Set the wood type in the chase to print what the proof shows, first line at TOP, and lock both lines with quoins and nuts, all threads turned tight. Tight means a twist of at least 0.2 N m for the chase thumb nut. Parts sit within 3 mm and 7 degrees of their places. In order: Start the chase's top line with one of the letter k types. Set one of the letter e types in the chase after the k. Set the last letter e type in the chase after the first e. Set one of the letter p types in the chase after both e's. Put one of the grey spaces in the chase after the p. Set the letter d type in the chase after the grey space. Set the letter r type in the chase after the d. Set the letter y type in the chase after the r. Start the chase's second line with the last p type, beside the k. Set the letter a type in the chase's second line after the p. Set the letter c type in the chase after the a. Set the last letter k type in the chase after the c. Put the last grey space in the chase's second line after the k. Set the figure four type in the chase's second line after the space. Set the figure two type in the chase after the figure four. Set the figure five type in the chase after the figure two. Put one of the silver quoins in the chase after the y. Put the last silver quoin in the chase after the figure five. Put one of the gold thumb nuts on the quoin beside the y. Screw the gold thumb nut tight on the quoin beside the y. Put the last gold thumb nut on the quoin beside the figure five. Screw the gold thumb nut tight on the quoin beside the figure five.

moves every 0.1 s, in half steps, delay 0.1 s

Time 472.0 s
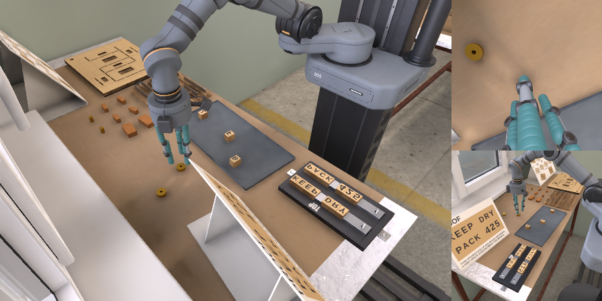C543 R463659411501600500417501556037e503555443

R498502501
hold
hold
hold
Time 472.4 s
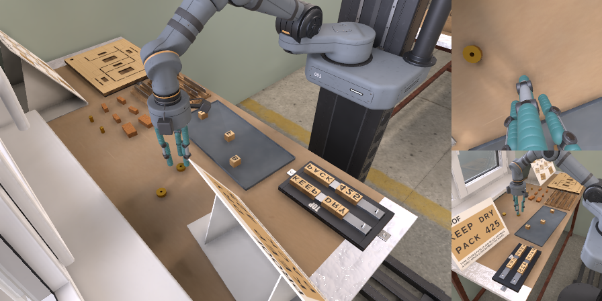C543 R463660412500600500417500555037e503556444

R502506495500504500500
R505512492500508500500
R504518494
R502522499
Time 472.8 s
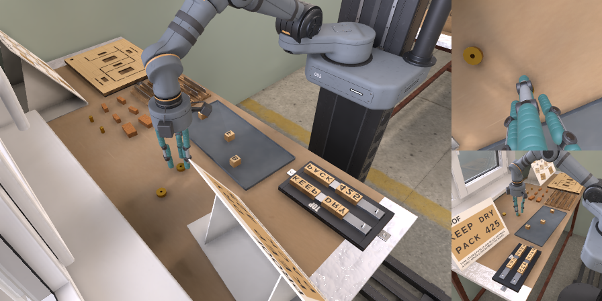C543 R463662410500600500419500558037e503556443

R500522500
R499518498
hold
R500502500
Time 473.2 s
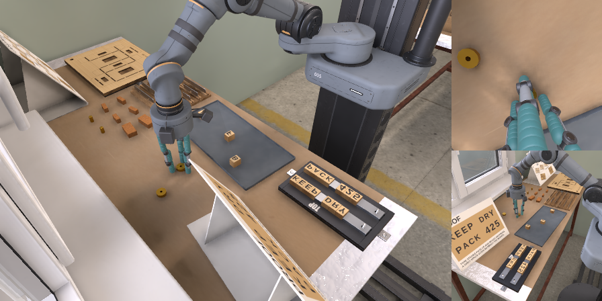C543 R463666410500600500419500558037e502559442

hold
R498500501500500500486
R500500500
hold
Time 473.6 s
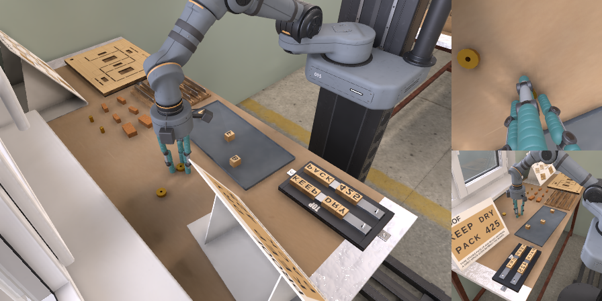C543 R463666410500600500419500558034e502559442

hold
R500500500500500500496
hold
hold
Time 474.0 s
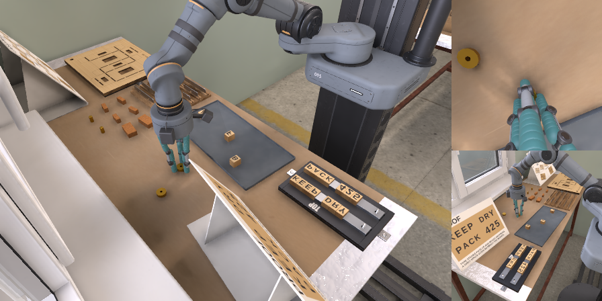C543 R463666410500600500419500558025e502559442

hold
R500482500500498500490
R500454500500496500500
R517436494499488498500
R544434480501478496500
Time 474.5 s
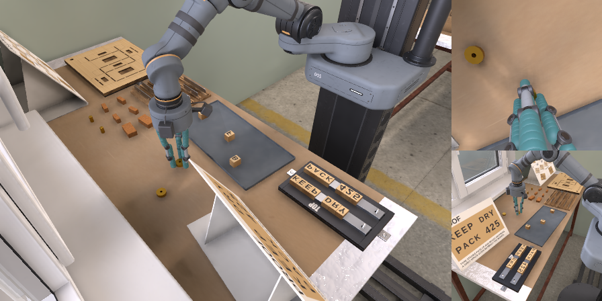C543 R463660410500600499417500556025e503556443

R569448466501472496500
R584474456500470494500
R592492454500468494500
R592498454498468494500
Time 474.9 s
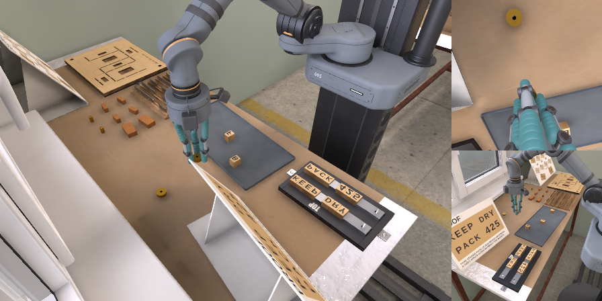C543 R479650402503600499407503537024e511548441

R592500456498468494500
R592500456497470492500
R592500454495470493500e535500481
R594500453496468495500
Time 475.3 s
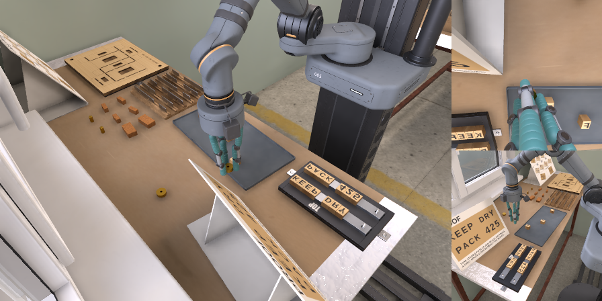C543 R500650392507600499401507514024e521545436

R592500456496470495500
R592500454496470495500
R592500454496470495500
R592500454496470495500
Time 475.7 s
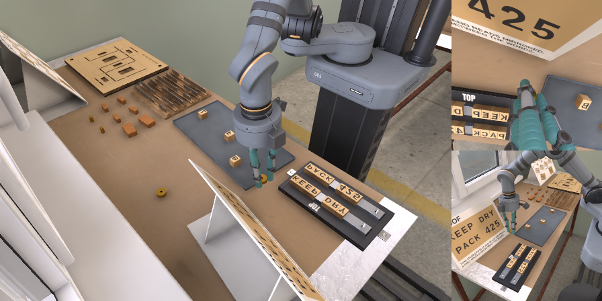C543 R520651382510599498401510490024e530544431

R590500454493470494500
R590500454493470494500
R590498454494470496500
R592498454494470496500
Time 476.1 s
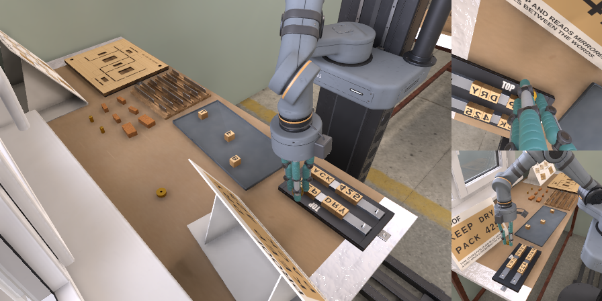C543 R540650372514599497407513467024e539544424

R594500453494470496500
R592500454494470496500
R586502456492470496500
R583506459492472496500
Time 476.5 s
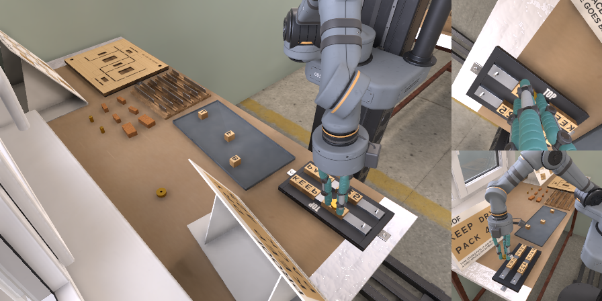C543 R561650362518598497417513445024e549546416

R565516468494478496500
R537530480495486498500
R516530490
R504514499497498499500
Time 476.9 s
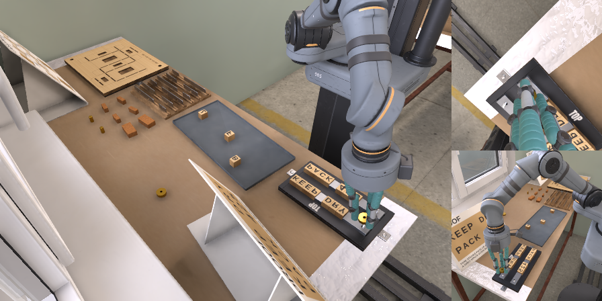C543 R573655356520598496426512433024e556550409

hold
hold
R500500500
R500504500502500499500
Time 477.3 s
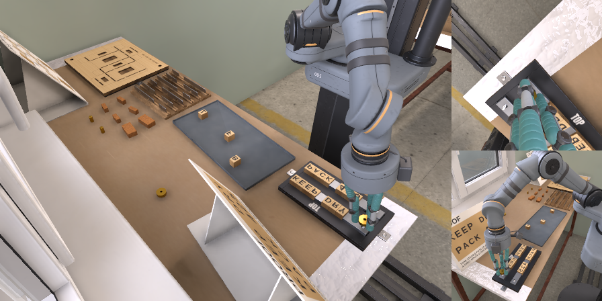C543 R573656356520598495427512433024e556551409

R502508499504498499500
R502510499504498499500
R502508499
R502506499
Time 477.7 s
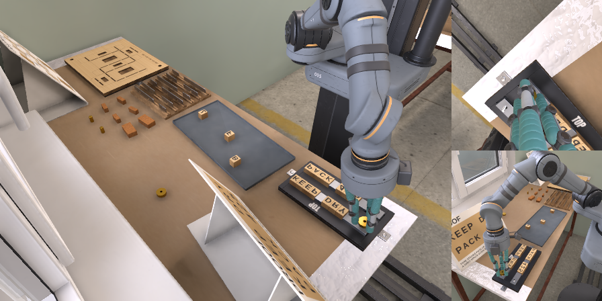C543 R574658356521598498428514432024e556553407

hold
R504502499
hold
R504502501501500508500
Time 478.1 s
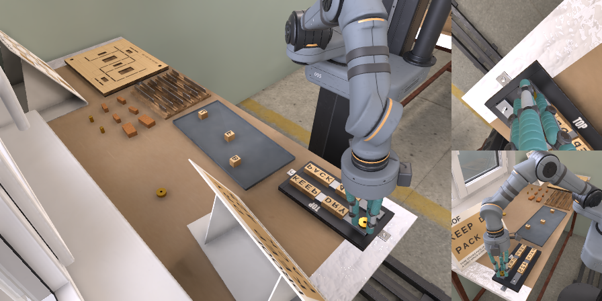C543 R574659356521598498428514433024e556553407

R504504501503500520500
R502502499504500522500
hold
hold
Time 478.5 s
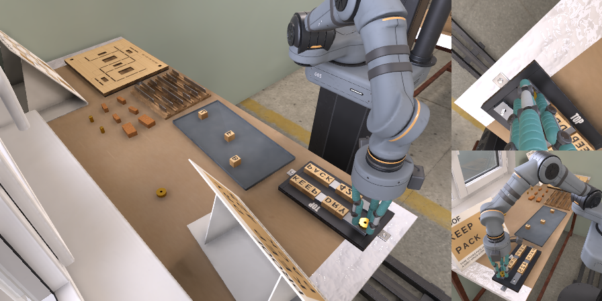C543 R574659356508600500426506433024e562552405

hold
R502502499502500510500
R502504499502500518500
R502504499503500514500
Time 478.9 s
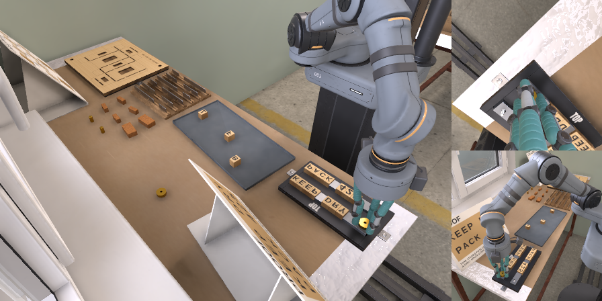C543 R575659356504600501426504433025e563552405

R499504498501506504500
R499504498501544502500e500512500
R499504498501586502500
R499504498501604502500
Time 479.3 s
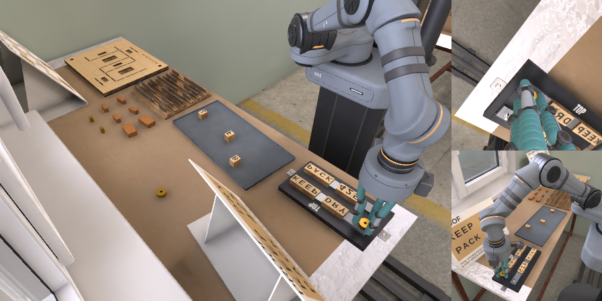C543 R575659356500600502412501452024e566553404

R498504501501606502500
R498504501501606502500
R498504501501608502500
R498504501501608502500
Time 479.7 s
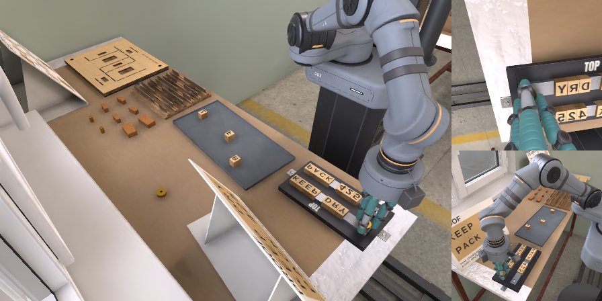C543 R575659356501600502404500530024e566554404

R498502501501608504500
R498502501501606504500
R498502501501608502500
R498502501499606503500
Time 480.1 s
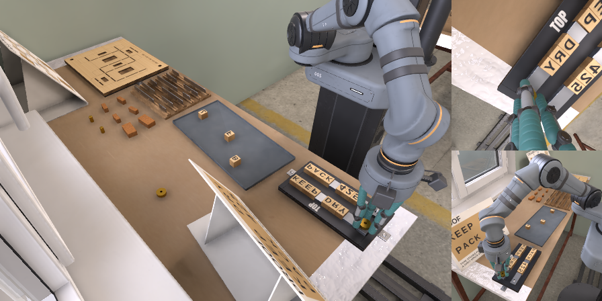C543 R575660356501600502456499590024e566554404

R499502503501606504500
R499502503501606504500e501508502
R501500502501606502500
R501500502501606502500
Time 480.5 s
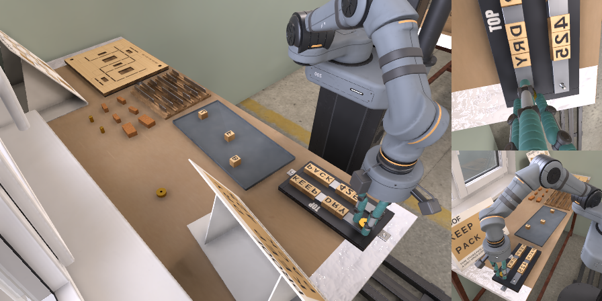C543 R574660356501600501535499594024e565554405

R500500500501606504500
R500500500501606504500
R500500500501598502500
R500500500501560502500
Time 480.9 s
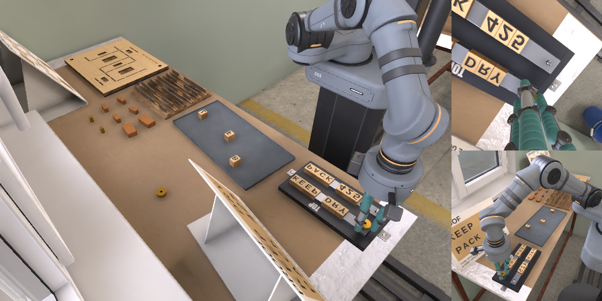C543 R574660356501600501592499539024e565555405

R500500500501522502500
hold
hold
R500500500500500500510
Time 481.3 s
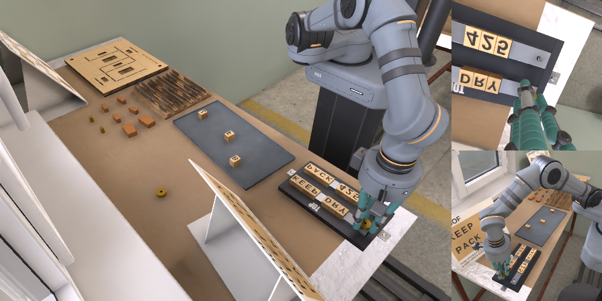C543 R574660356501600501598499522024e565555405

hold
hold
hold
R500500500500492500500
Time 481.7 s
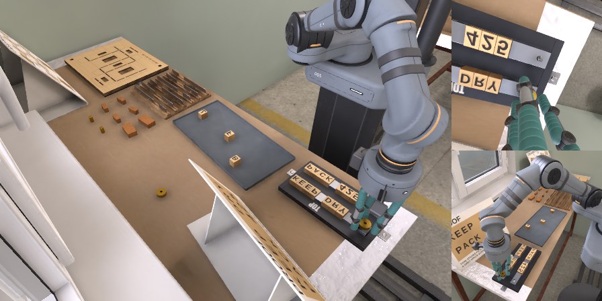C543 R574660356501600501598499522034e565555405

R500500500500454500500
R500500500500414500500
R500500500501396497500e499502498
R500500500501392497500
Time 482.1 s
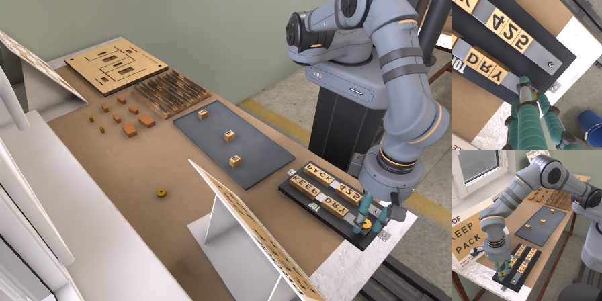C543 R574660356500600502579499562034e565555405

R500500500499392498500
R500500500499392498500
R500500500499392498500
R500500500499394498500
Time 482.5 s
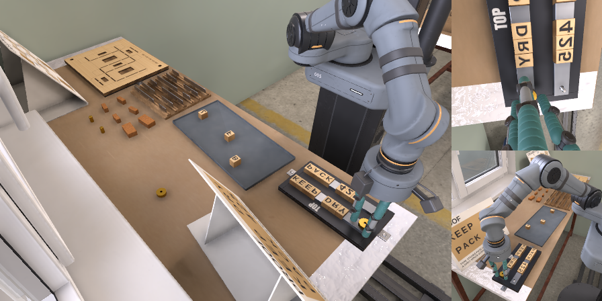C543 R574660356500600502508498600034e565554405

R500500500501394497500
R500500500501392497500
R500500500499394498500
R500500500499394498500e499504503
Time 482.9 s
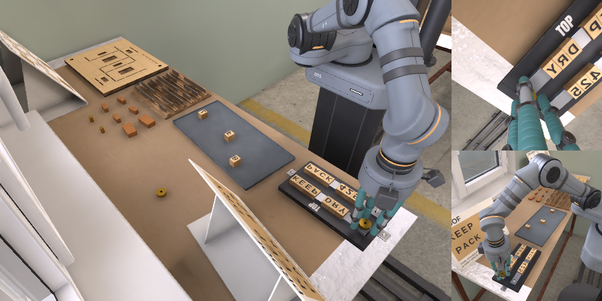C543 R574660356501600502432499574034e566553404

R500500500499394498500
R500500500499394498500
R500500500501392497500
R500500500502392499500
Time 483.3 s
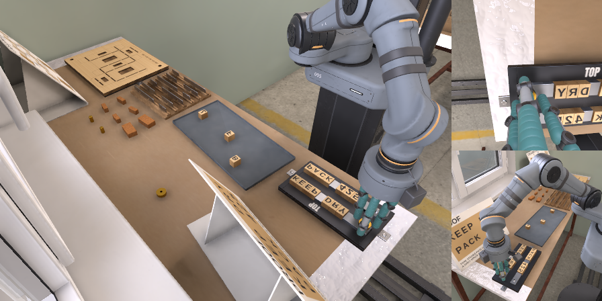C543 R574660356501600501400501501034e566553404

R500500500500394500500
R498500501499394498500
R500500500501392497500
R500500500501392497500
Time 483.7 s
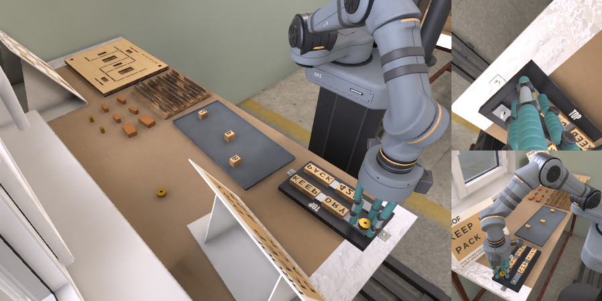C543 R574660356500600502431501427034e566553404

R500500500499394498500
R500500500499394498500
R500500500499392498500
R500500500499392498500e498504505
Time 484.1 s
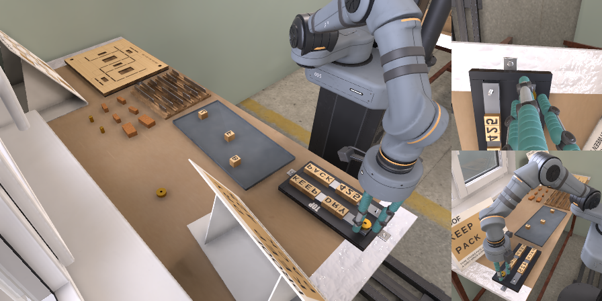C543 R574660356501600502507502400034e566552403

R500500500499394498500
R500500500500392500500
R502500499500394500500
R502500499501400497500
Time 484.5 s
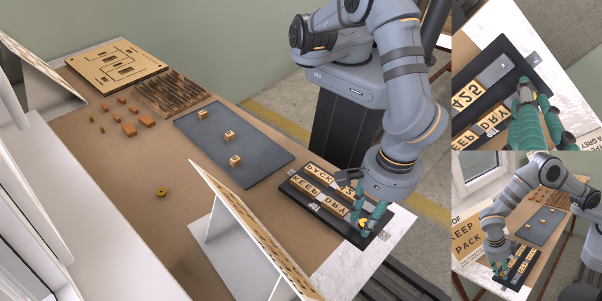C543 R575660356500600501584501445034e566552403

R498500501501438497500
R498500501500480500500
hold
R502500499500500500489
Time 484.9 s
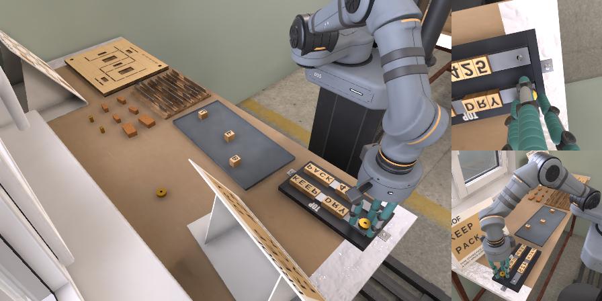C543 R574660356500600502596500471034e566552403

hold
hold
hold
R498500501500508500490
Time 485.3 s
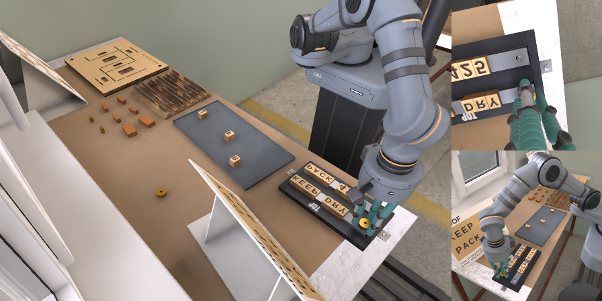C543 R575660356501600502596500471025e566552403

R498500501501546502490
R498500501501588502500
R498500501499606503500
R498500501499608503500
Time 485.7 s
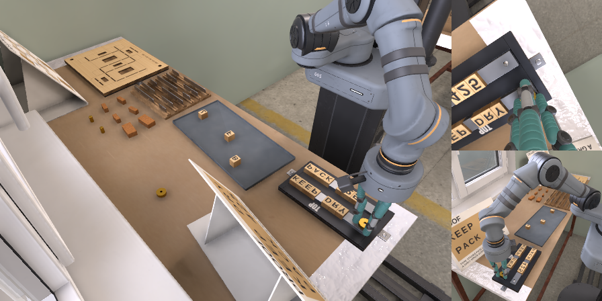C543 R574660356501600501565501424024e566552403

R500500500501608502500
R500500500501610502500e498508505
R500500500501608502500
R500500500501608502500
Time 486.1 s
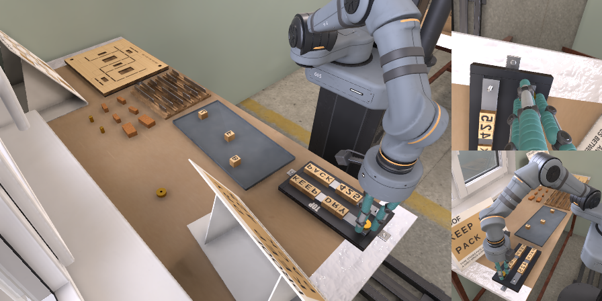C543 R574660356501600501499501400024e566552404

R500500500501608502500
R500500500501608502500
R500500500501608502500
R500500500501610502504
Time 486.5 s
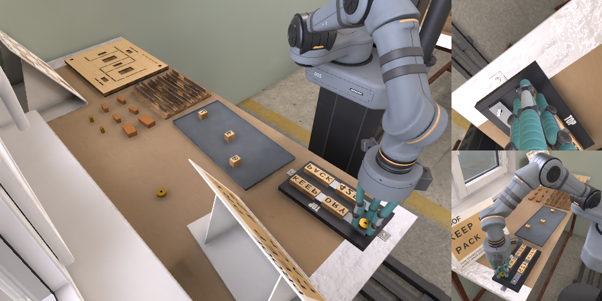C543 R574660356501600501426501433024e566553404

R500500500501608502500
R500500500501608502500
R500500500501608502500
R500500500501610502500
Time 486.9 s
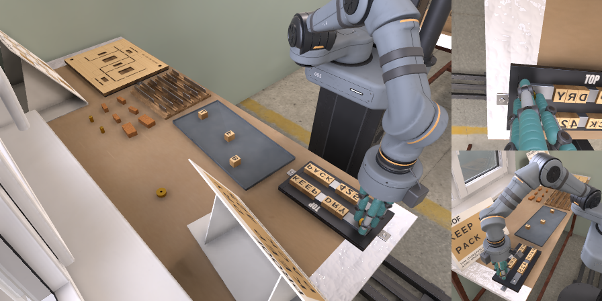C543 R574660356501600501401501510024e566553404

R499500498501608502500e498510501
R499500498501608502500
R499500498499608503500
R499500498499608504500
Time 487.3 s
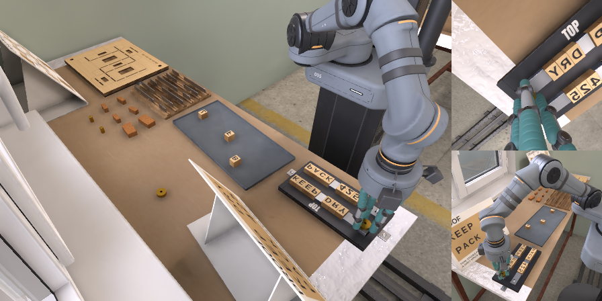C543 R575660356501600502440499580024e565554404

R499500498501608504500
R497500499501608502500
R497500499499608503500
R497500499499608504500
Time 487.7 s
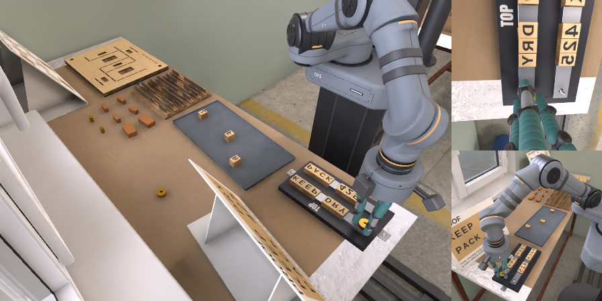C543 R575660356501600502519498598024e565554404

R497500499501608504500
R498500501501608502500e497510503
R498500501499608503500
R498500501501602504500
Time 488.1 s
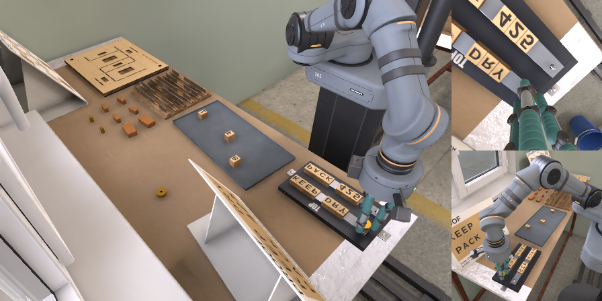C543 R575660356501600501590499543024e565555405

R498500501501562502500
R498500501501522502500
hold
hold
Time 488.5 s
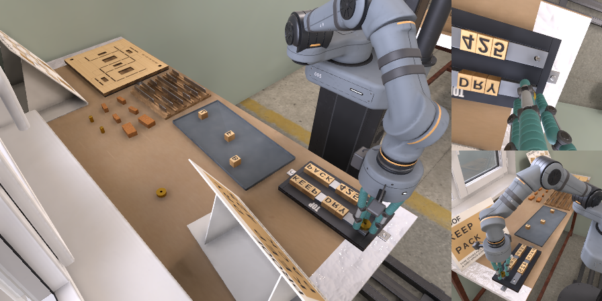C543 R575660356501600501599499516024e565556405

R498500501500500500510
hold
hold
hold
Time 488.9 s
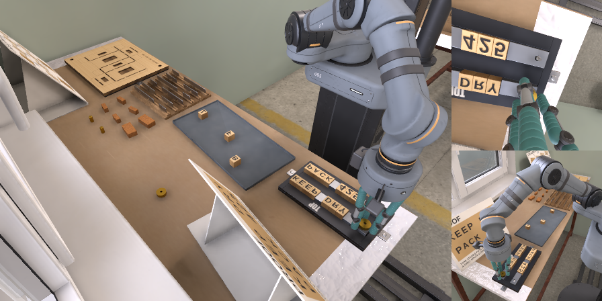C543 R574660356501600501599499516034e565556405

R502500499500492500500
R502500499500454500500
R500500500502414499500
R500500500501396497500
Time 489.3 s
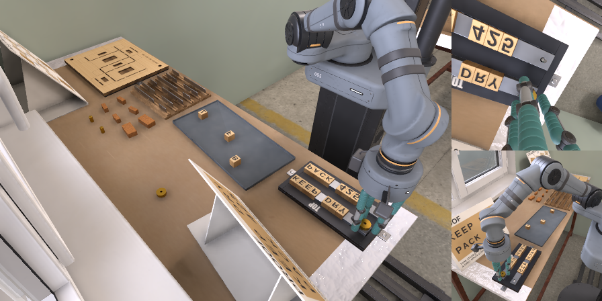C543 R574660356500600501592499540035e565555405

R500500500499392498500
R501500502499392498500
R501500502499394498500
R500500500499392498500
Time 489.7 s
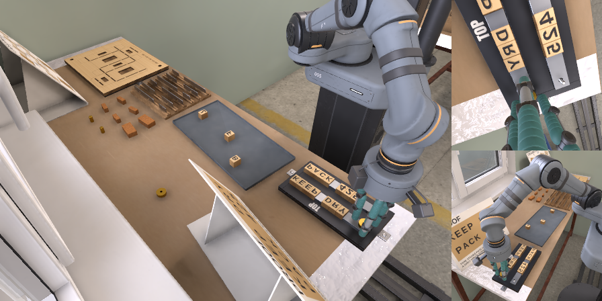C543 R574660356500600502534498594035e565554405

R500500500501392497500
R500500500501392497500e498504501
R499500498499392498500
R500500500499392498500
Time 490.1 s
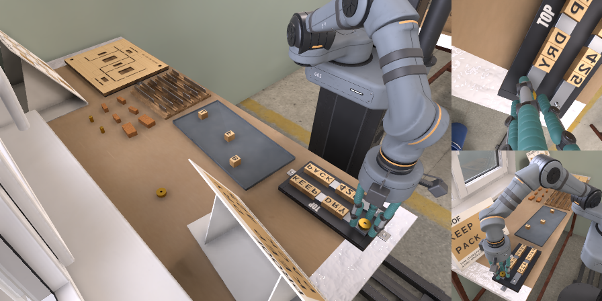C543 R574660356501600502453499589035e566554404

R502500499499394498500
R500500500499394498500
R498500501501394497500
R500500500502394499500
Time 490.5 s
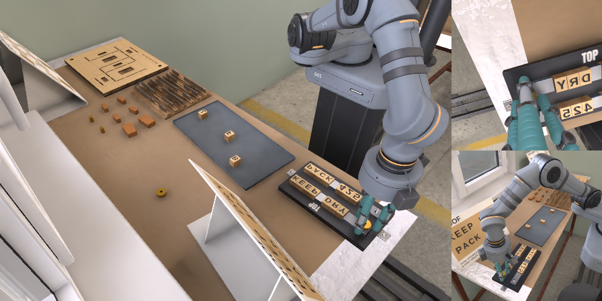C543 R574660356501600501404500526035e566553404

R502500499500392500500
R500500500499392498500
R498500501501392497500
R500500500501392497500
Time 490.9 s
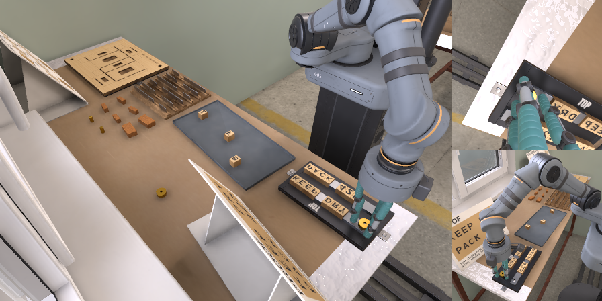C543 R574660356500600501415501448035e566553404

R502500499499392498500e500504500
R500500500499394498500
R499500503499394498500
R500500500499394498500
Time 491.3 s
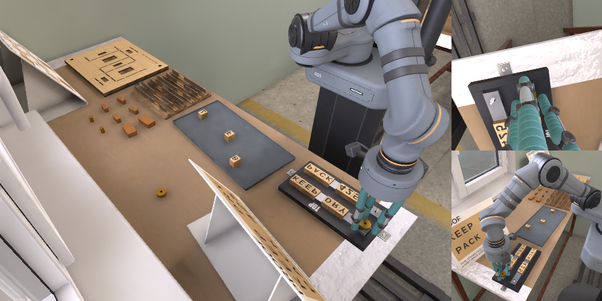C543 R574660356501600501481502402035e566553404

R502500499502392499500
R502500499502392499500
R500500500499394498500
R498500501499394498500
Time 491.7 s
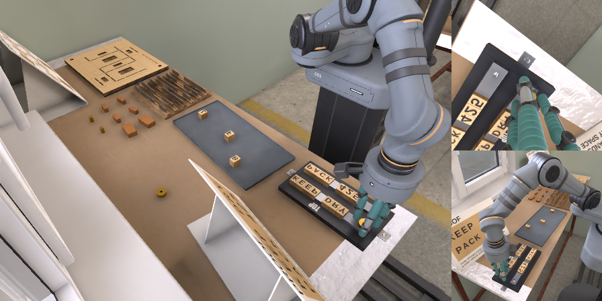C543 R575660356500600502559501419035e566552403

R500500500499400498500
R502500499499438498500
R500500500500480500500
hold
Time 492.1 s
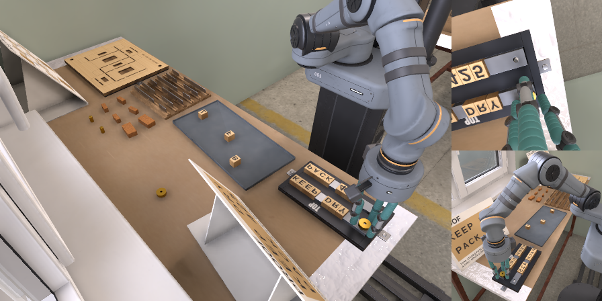C543 R575660356500600502594500465035e567552403

R500500500500500500489
hold
hold
hold
hold
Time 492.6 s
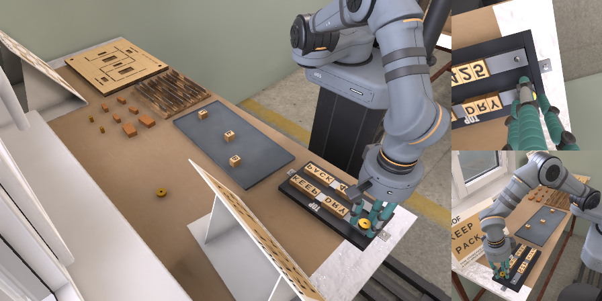C543 R575660356500600502594500465032e567552403

hold
R500500500500508500490
R502500499500546500490e498508501
R502500499501586502500
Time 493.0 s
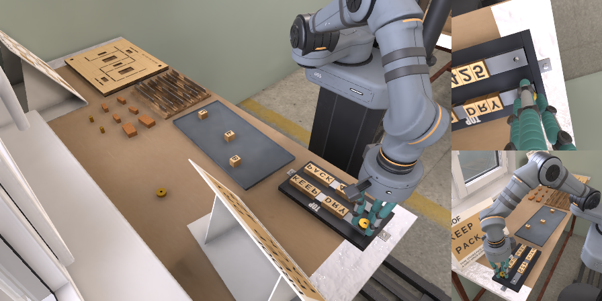C543 R575660356500600502591500459025e566552403

R500500500501606502500
R500500500501608502500
R500500500501606502500
R500500500501608502500
